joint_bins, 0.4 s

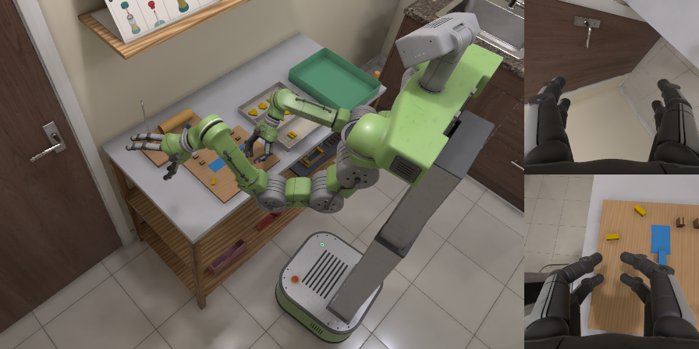R joints -20 -14 77 33 65 -100 52, 487 100 939, 0 59 -81, 100 -1 -1, 25, tips 18 -20 146, 18 20 147, -18 21 147, -18 -20 147. L joints 30 17 42 91 137 124 134, 591 493 1218, 66 38 -65, -58 -29 -76, 126, tips 18 74 147, 18 -74 147, -18 -74 147, -18 74 147. Torso joints 768. Base. Camera -69 919 2190, 31 -50 -81, -78 -62 8

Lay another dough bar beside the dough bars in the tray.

101 168 98 109 112 154 130 50 128 128 128 128 128 128 128 128 128 128 128 128 128 128 128 128 128 128 128 255 128 128 128 128 128 128 128 128 128 128 128 128 128 128 128 128
